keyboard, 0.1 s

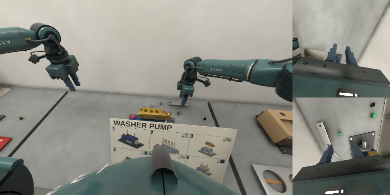R 202 450 437, 0 100 -1, -10 -1 -99, 54. L -323 320 395, -1 100 0, 11 0 99, 28. Base. Head 6 45. Camera 590, 0 71 71, 100 0 0

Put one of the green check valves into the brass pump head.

R> d1 f21
